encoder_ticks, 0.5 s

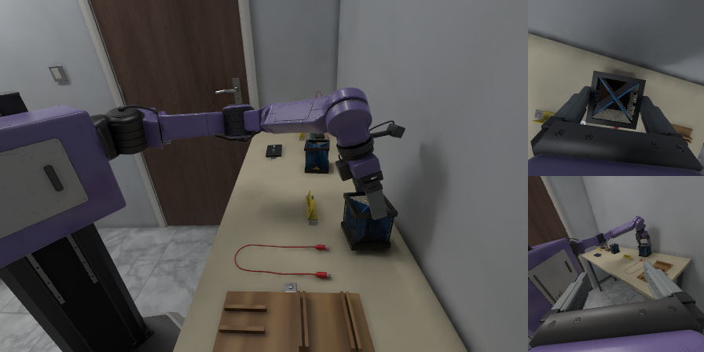R joints 149 104 43 132 2 -68 133, 352 -173 301, 2 100 -7, 100 -3 -4, 94. L joints 77 62 115 75 32 109 15, 605 501 114, 23 20 -95, 65 -76 0, 87. Torso joints 663. Base. Camera 749 7 444, -60 65 -47, 76 64 -9
3740,3232,2540,3551,2068,1270,3563,94,2921,2755,3358,2899,2408,3290,2213,87,663,0,0,2048

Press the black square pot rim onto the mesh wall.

3739,3233,2539,3552,2067,1269,3563,94,2925,2756,3357,2901,2405,3295,2211,77,663,0,0,2048
